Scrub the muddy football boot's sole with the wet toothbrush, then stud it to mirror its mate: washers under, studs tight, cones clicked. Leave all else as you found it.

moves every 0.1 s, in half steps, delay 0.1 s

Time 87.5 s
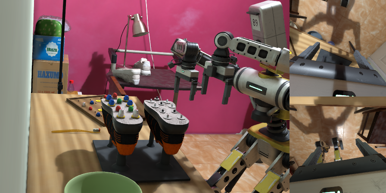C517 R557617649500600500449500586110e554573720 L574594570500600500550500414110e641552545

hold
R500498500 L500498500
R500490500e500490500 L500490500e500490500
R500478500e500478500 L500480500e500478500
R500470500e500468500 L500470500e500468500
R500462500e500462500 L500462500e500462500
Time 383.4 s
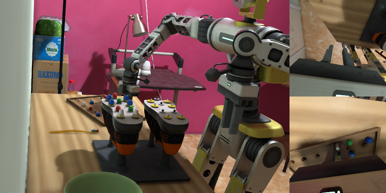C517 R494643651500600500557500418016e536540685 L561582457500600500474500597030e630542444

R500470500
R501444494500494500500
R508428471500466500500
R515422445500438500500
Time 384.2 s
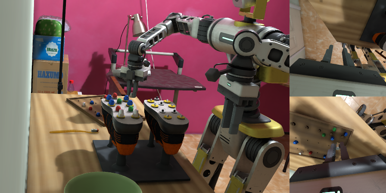C517 R498619633500600500594500466016e540539687 L561582457500600500474500597030e630542444

R523444407498422499500
R523446407500422500500
R522446405500424500500
R522446405500424500500
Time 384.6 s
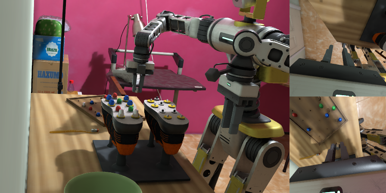C517 R503609615499600500598500518016e528538681 L561582457500600500474500597030e630542444

R523446407501424498500e424472430
R523444407501424498500
R523444407500424500500
R523446406498424499500
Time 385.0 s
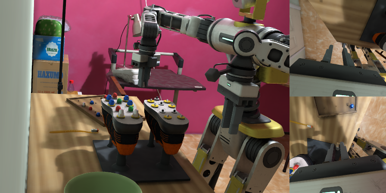C517 R509595591499600501567500575016e511533665 L561582457500600500474500597030e630543444

R523450406498424499500
R523454401500422500500e457464394
R524460399500422500500
R525468397500424500500
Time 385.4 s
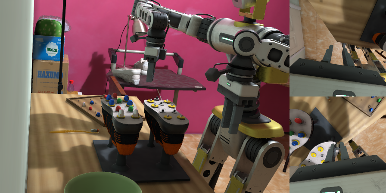C517 R514584570499600501513499599016e499526643 L561582457500600500474500597030e630543444

R526480396498424499500
R525488393498422499500
R527498392500422500500
R527506392500424500500e510506387
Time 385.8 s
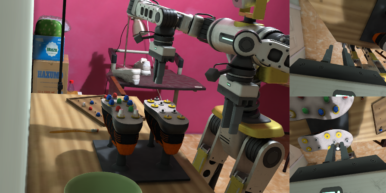C517 R520580547499600500456499590016e495523618 L561582457500600500474500597030e630543444

R525512393498424499500e518510392
R524514395498424499500e525510402
R522518405497428501500e529514412
R518526418497438501500e529524423
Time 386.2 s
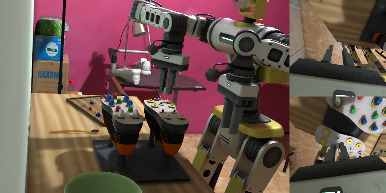C517 R526582523500600500414500551016e499525593 L561582457500600500474500597030e630542444

R510538446499456502500
R503548473499472502500
R499544493498486499500
R498530499
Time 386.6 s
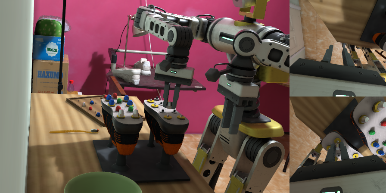C517 R528591513500600500403500522016e504530581 L561582457500600500474500597030e631542444

R497516501
hold
hold
hold
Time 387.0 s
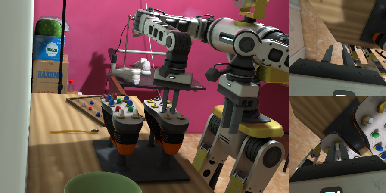C517 R528594513500600500402500522016e504533581 L561582457500600500474500597030e631542444

hold
R498502499
R498506499
R500508500
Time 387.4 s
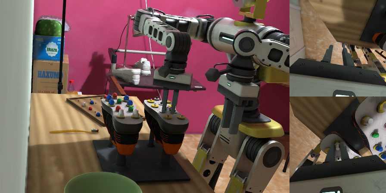C517 R528594513500600500402500522016e504533581 L561582457500600500474500597030e631542444

R500510500
R500510500
R499508502
R497504501501502503500
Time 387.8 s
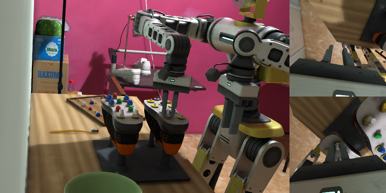C517 R528596513500600500402500522016e504534581 L561582457500600500474500597030e631542444

hold
R500500500500500500500
hold
hold
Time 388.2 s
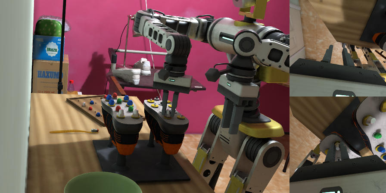C517 R528596513500600500403500522016e504534581 L561582457500600500474500597030e631542444

hold
hold
hold
R497500501500508500490
